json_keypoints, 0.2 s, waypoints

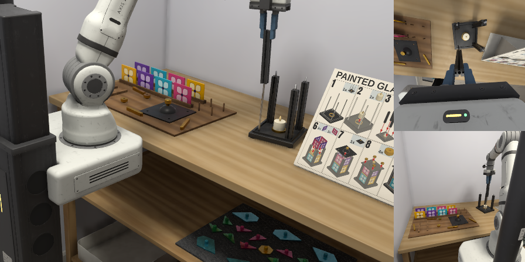R 561 -205 333, 1 -5 -100, 22 -97 5, 20. Base. Camera -669 -1005 626, 70 60 -39, 67 -74 6
{"arm": {"points": [559.3, -199.8, 453.3, 556.3, -185.9, 332.5, 565.1, -224.5, 334.4]}, "base": [0.0, 0.0, 0.000]}

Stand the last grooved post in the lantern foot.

{"arm": {"points": [561.3, -211.8, 450.2, 559.1, -197.9, 330.2, 565.5, -225.9, 330.2]}}
